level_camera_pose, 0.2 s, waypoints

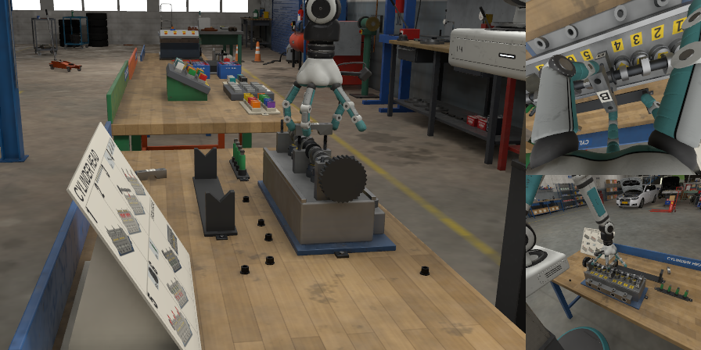R 123 255 1363, -2 100 -1, -87 -2 -48, 89, tips 0 -46 146, 113 -36 129, 34 47 147, -32 43 148, -112 -36 130. Base. Camera 466, 0 26 96, 100 -1 0
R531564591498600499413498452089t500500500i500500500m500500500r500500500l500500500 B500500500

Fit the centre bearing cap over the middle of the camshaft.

R530565591498600500412498452074t500515496m500501501r508480496l501500500
